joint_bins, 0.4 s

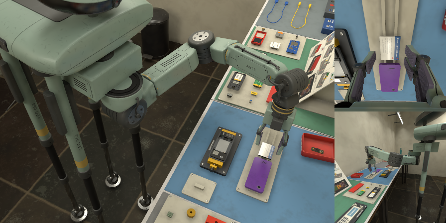R joints -86 98 78 102 -107 -97 58, 638 242 56, 2 -12 -99, 98 22 -1, 58. Torso joints 573. Base. Camera 787 -481 897, -43 54 -72, 79 62 -1

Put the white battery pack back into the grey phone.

127 126 130 130 130 130 127 124 128 128 128 128
